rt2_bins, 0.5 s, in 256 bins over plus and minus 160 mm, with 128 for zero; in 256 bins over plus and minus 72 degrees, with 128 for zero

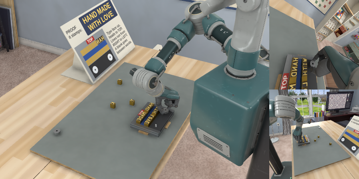R 376 -103 52, -1 -4 -100, -16 -99 4, 9, tips 13 30 124, 15 63 125, 7 43 68, -10 40 61, -21 40 55. Camera -283 707 885, 59 -57 -58, -70 -72 0

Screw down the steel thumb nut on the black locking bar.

0 128 128 129 128 128 185 217 125 116 131 127 139 131 128 128 130 128 128 129 128 128 129
